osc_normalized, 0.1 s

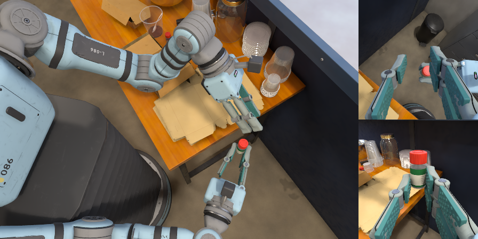R 520 138 213, 15 97 -17, 99 -16 -3, 20. L 526 194 314, 61 -31 -73, -9 -94 32, 36. Camera 476 -54 860, -18 35 -92, 96 24 -10

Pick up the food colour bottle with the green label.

[0.049, -0.021, -0.046, 0.005, -0.015, -0.071, 1.00, 0.073, 0.002, -0.029, -0.015, 0.096, 0.047, 0.40]
